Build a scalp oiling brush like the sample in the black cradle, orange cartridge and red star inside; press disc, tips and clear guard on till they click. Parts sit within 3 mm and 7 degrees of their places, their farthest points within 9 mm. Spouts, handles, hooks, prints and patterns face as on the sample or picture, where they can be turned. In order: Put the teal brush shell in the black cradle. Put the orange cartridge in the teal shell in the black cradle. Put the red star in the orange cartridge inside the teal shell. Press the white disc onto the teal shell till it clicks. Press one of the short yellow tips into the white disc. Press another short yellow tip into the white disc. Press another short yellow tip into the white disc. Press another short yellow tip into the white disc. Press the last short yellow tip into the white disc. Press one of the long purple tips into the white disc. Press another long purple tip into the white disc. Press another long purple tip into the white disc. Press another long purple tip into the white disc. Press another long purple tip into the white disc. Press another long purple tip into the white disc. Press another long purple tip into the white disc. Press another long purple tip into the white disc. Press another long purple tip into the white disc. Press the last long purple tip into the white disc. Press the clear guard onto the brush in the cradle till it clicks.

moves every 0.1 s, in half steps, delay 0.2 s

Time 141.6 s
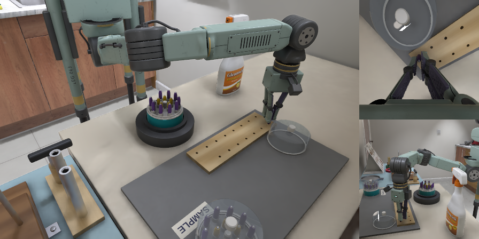C538 R571600393500600500400500491009e483547377

R431444503500510500500
R406446504500512500500
R393450504502514501500e407470475
R389456506501514503500e408490473
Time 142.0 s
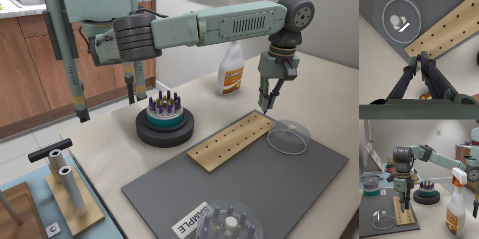C538 R561590393501600500400501497009e470540374

R387458505501514503500e411506472
R390458505501514503500e409500481
R390456505503514504500
R390458505501512503500
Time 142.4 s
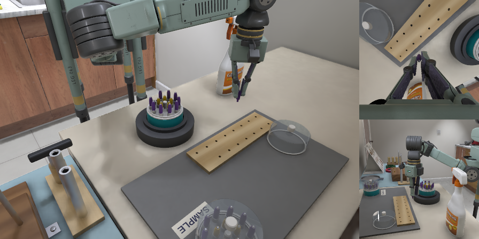C538 R535579394501600499400501508009e450538368

R387460505501514503500
R387466505502514501500
R387474505502514501500e399508509
R390492505501512503500e399512514
